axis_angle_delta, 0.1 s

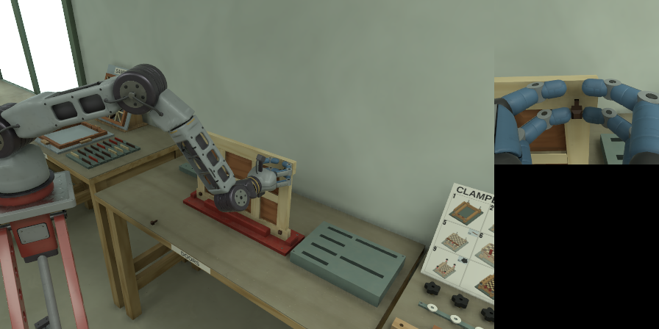R -102 -751 320, 39 -92 1, -92 -39 0, 15, tips 18 -18 130, 18 14 129, -18 14 129, -18 -15 129. Base. Camera -993 -146 872, 79 -42 -45, -46 -89 1

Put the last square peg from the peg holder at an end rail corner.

gripper: 2.8; thumb: 0.0 -0.4 0.1; index: 0.0 0.8 0.1; middle: 0.0 0.4 0.2; ring: 0.0 -0.4 0.2
